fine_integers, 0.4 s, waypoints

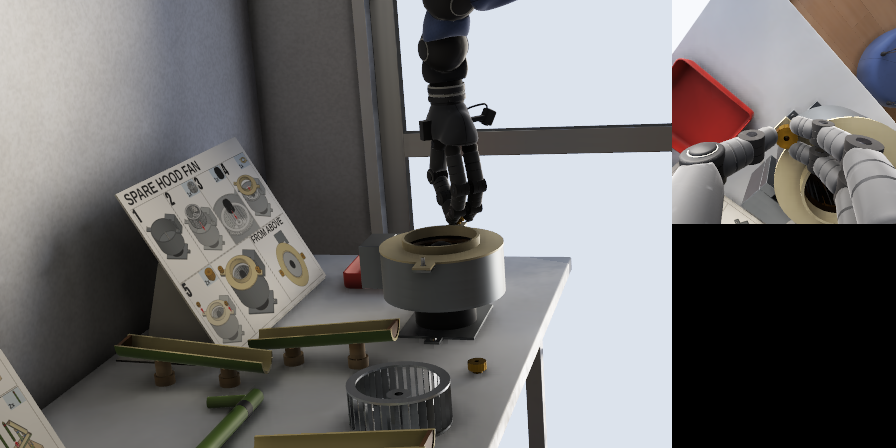R 749 -389 953, 0 -1 -100, -77 64 0, 12, tips 0 -19 176, 15 16 177, -15 17 178. Base. Camera 38 1237 1412, 48 -84 -26, -87 -48 -9
74855,-38895,95330,13335,-28363,70,1224,0,-1853,17585,1517,1572,17708,-1517,1670,17764,0,0,0

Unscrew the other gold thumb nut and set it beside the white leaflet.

75004,-38612,95367,23374,-20879,46,0,0,-707,17089,1517,1015,17504,-1517,771,17464,-20,45,0
